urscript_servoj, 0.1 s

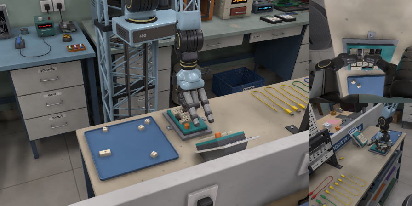R joints 7 34 -3 128 10 13 -11, 576 -84 42, 9 0 -100, 99 -15 9, 15, tips 0 -19 156, 30 123 158, 0 19 160, -30 124 157. Torso joints 563. Camera 1317 -691 686, -71 44 -55, 52 86 1
servoj([0.1167, 0.5958, -0.0576, 2.2310, 0.1804, 0.2341, -0.1905])
rq_move(231)
set_thumb([0.000, -0.019, 0.156])
set_index([0.030, 0.123, 0.158])
set_middle([0.000, 0.019, 0.160])
set_ring([-0.030, 0.124, 0.157])
set_torso([0.563])

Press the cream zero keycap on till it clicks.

servoj([0.1155, 0.6064, -0.0569, 2.2312, 0.1806, 0.2194, -0.1905])
rq_move(228)
set_thumb([0.000, -0.020, 0.158])
set_index([0.030, 0.125, 0.156])
set_ring([-0.030, 0.125, 0.157])
